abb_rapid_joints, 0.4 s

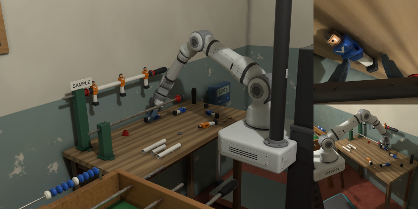R joints 5 59 79 -133 -37 81, 752 34 19, 26 41 -87, -83 55 1, 66. Torso joints 526. Base. Camera -644 1293 692, 69 -65 -30, -70 -71 -5
MoveAbsJ [5.2,59.3,79.4,-133.2,-36.6,81.2], vmax, fine, tool0;
g_MoveTo 65.6;
Set_torso [525.7];
Set_base [0.0,0.0,0.0];

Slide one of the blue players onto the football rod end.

MoveAbsJ [5.2,59.4,79.5,-133.0,-36.5,80.9], vmax, fine, tool0;
g_MoveTo 25.6;
